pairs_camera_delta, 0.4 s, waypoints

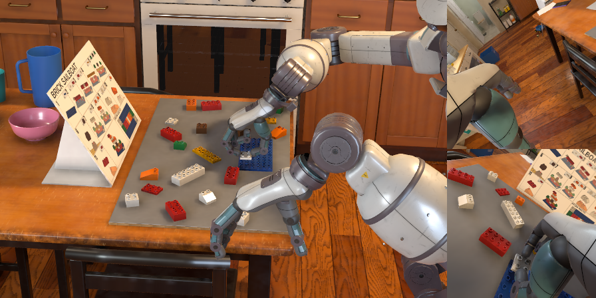R 60 18 2001, -2 90 44, -100 -3 2, 13, tips 24 34 134, 26 80 135, 8 56 79. L 67 173 1294, -1 89 45, 100 4 -5, 119, tips 21 13 152, 30 -130 154, 6 -130 154. Base. Camera 969, 1 -89 -45

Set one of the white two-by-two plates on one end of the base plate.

R: position x=-1 y=+10 z=+8 rotation rx=+0.7 ry=+1.4 rz=+0.7 grip=-13 thumb thumb_x=+1 thumb_y=+8 thumb_z=-3 index index_x=+1 index_y=-7 index_z=-3 middle middle_x=+0 middle_y=+0 middle_z=+0 | L: position x=+0 y=+0 z=+0 | base forward=+0 left=+0 turn_left=+0.0
